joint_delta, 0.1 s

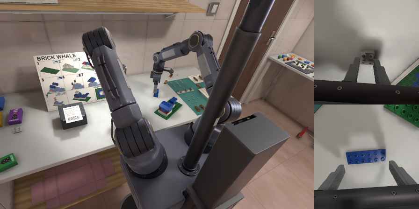R joints -4 59 -6 70 -20 53 -44, 595 -188 848, 0 -1 -100, -84 54 0, 93. L joints -9 53 3 90 -32 45 -22, 513 108 848, 0 0 -100, 84 55 0, 29. Torso joints 537. Base. Camera -280 375 1551, 64 -44 -63, -47 -87 13

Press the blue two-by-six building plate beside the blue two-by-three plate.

R500499500501500499500500 L499501500499500500501500 B500500500
